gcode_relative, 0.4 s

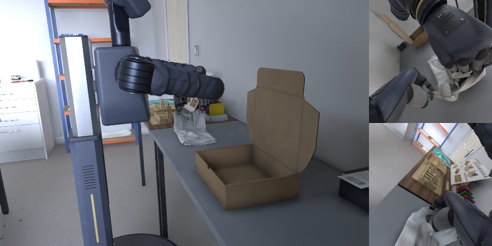R 341 312 107, 0 -1 -100, 10 100 -1, 0, tips 14 41 123, 17 56 124, 7 45 62, -10 43 56, -22 42 51. L 471 300 106, 0 0 -100, 10 100 0, 0, tips 9 -41 122, 16 -55 124, 7 -45 63, -10 -43 56, -22 -42 51. Base. Camera -41 -1119 433, 27 93 -25, 96 -29 -4

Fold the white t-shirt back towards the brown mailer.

T1 G91 G1 X-5.8 Y7.4 Z0.0 A-0.1 B0.2 C1.1 S0.0
T2 G91 G1 X-6.3 Y9.0 Z-0.5 A0.0 B0.0 C1.1 S0.0
M100 (base) 0.0 0.0 -0.2
